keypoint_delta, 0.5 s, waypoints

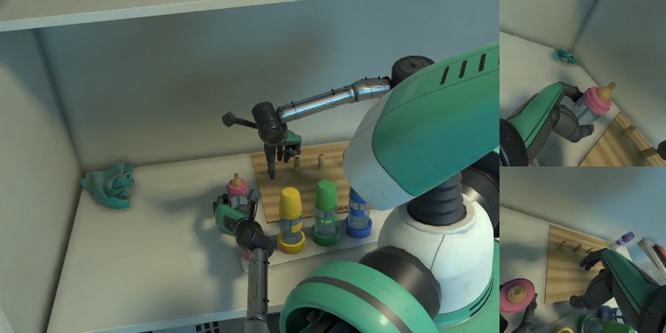R 26 723 1028, -2 100 1, 38 0 92, 64, tips 14 7 124, 24 86 126, 6 86 126, -10 40 66, -21 39 59. L -81 817 1005, 25 33 91, 96 0 -27, 43, tips 16 -17 124, 25 -74 125, 8 -76 125, -10 -43 56, -22 -42 51. Base. Camera 883, -4 57 82, 100 6 0

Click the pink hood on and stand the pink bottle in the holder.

R624517523507500492498500505t500500500i500500500m500500500r500500500l500500500 L499505500485502503513503494t504457485i497523494m498522493r500500500l500500500 B500500500
